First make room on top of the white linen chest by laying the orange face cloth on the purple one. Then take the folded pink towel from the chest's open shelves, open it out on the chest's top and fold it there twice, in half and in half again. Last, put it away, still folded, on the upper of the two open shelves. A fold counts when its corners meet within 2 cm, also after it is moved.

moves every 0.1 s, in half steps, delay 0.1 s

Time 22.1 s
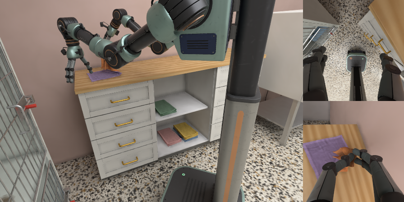C526 R417535569440572534489450586000t500494645i512506648m488507643e511538519 L404561465500600500541500591126t500575645i512426647m488426647e466530422

R522474514522474485500
R522472514522474485500
R520474514522474485500
R520474514522474485500
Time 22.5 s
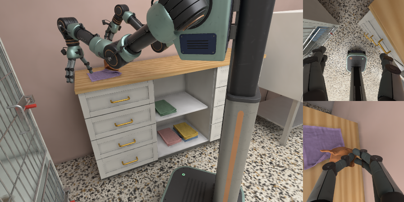C526 R421531572441573534469440574000t500494645i512506648m488507643e511536522 L404561465500600500541500591126t500575645i512426647m488426647e466530422

R520474514522474485500
R520474512522474485500
R518476512520474484500
R518478512520474484500
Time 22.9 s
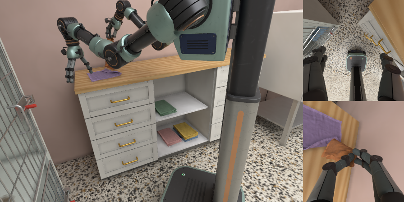C526 R424526576443574535449435556000t500494645i512506648m488507643e512533526 L404561465500600500541500591126t500575645i512426647m488426647e466530422

R514480512520474484500
R512480512522474485500
R512480510522472485500
R508482508520472484500
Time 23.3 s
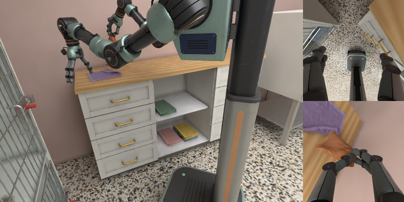C526 R427522579445575535432434533000t500494645i512506648m488507643e512530528 L404561465500600500541500591126t500575645i512426647m488426647e466530422

R504484508520474486500
R502488508520472486500
R502488506520472484500
R500488506520472486500
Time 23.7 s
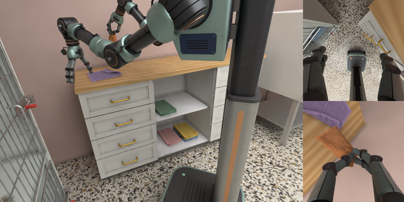C526 R427520581446576535421439508000t500494645i512506648m488507643e511527530 L404561465500600500541500591126t500575645i512426647m488426647e466530422

R498490506520472486500
R498490506522474487500
R498490506522472487500
R498492506520472486500
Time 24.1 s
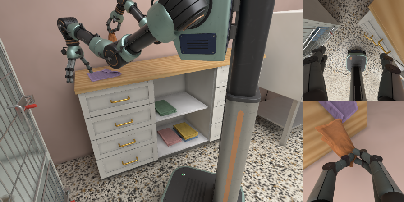C526 R426518583446576536416450479000t500494645i512506648m488507643e510525530 L404561465500600500541500591126t500575645i512426647m488426647e466530422

R498490506520472486500
R498490506520472486500
R498492506520472484500
R498492504520472484500
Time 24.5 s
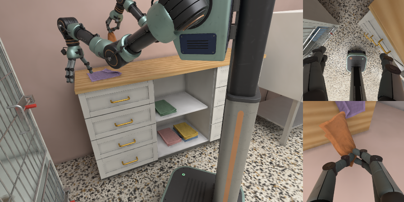C526 R426517585446576536418462458000t500494645i512506648m488507643e510522531 L404561465500600500541500591126t500575645i512426647m488426647e466530422

R496494504520472486500
R494494504520472486500
R496494504520474488500
R496494504516476490500
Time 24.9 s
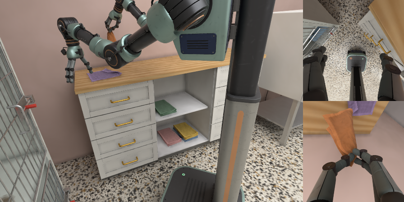C526 R424516587447576536426478437000t500495645i512506648m488507643e509520531 L404561465500600500541500591126t500575645i512426647m488426647e466530422

R498498502512482490500
R500498500508490494500
R500496498504494498500
hold
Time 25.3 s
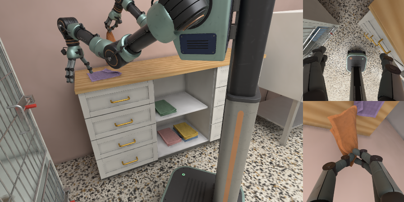C526 R423516587447576536431486429000t500495645i512506648m488507643e508519531 L404561465500600500541500591126t500575645i512426647m488426647e466530422

R502496496
hold
hold
hold
